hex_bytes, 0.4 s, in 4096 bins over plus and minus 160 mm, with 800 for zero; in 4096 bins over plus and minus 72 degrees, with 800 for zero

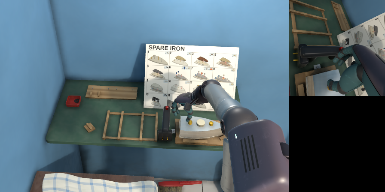R 161 1067 1047, 1 100 0, -71 1 71, 45, tips 15 17 124, 24 76 125, 6 76 125, -10 40 66, -21 39 60. Base. Camera 2014, 0 67 74, 100 0 0

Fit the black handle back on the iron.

91CA1E7BC7F38074F488F800800800800800800800800800800800800800800800800800800
